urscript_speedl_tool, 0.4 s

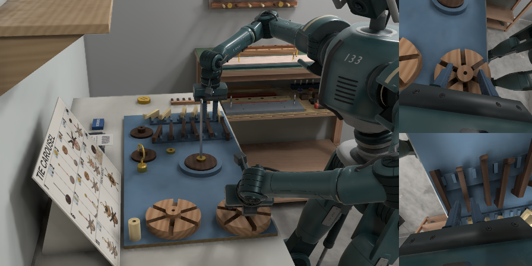R 40 687 1514, 0 100 5, -99 0 -14, 22. L 117 698 1006, -3 72 69, 100 0 4, 58. Base. Camera 756, 0 44 90, 100 -1 0

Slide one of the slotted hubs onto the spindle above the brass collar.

speedl(in_tool([0.000, 0.000, 0.000, 0.00, 0.00, 0.00]), a=5) # right
rq_move(203) # right
speedl(in_tool([-0.007, 0.001, 0.007, 0.00, 0.00, 0.00]), a=5) # left
rq_move(120) # left
set_base([0.000, 0.000, 0.000])
